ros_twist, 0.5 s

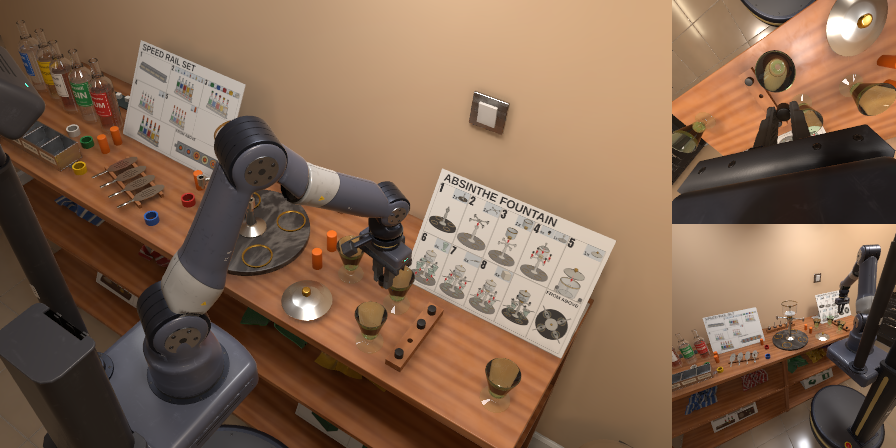R 449 -216 192, 1 -1 -100, 21 98 -1, 19. Base. Camera -369 -670 1290, 58 41 -71, 58 -82 0

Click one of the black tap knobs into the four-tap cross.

twist: {linear: {x: -0.025, y: 0.255, z: 0.091}, angular: {x: 0.01, y: 0.01, z: 1.32}}
gripper: {position: 0.000}
cmd_vel: {linear: {x: 0.000, y: 0.000}, angular: {z: 0.000}}
